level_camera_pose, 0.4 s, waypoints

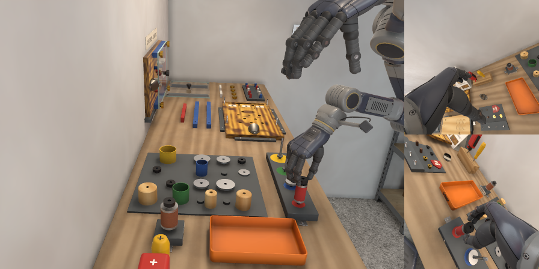R 291 471 786, 0 100 0, -87 0 -50, 35, tips 15 22 125, 23 71 125, 6 72 125, -10 40 66, -21 39 59. L 193 113 525, 0 100 0, 97 0 24, 96, tips 15 12 123, 21 -106 124, 4 -106 125, -13 -107 122, -28 -104 102. Base. Camera 574, 1 41 91, 100 -4 0
R573618446500600500413500450035t500500500i500500500m500500500r500500500l500500500 L548528381500600500597500524096t500500500i500500500m500500500r500500500l500500500 B500500500

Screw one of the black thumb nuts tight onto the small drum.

R573618446500600500413500450007t500511498i500494499m500494499r500500499l500500499
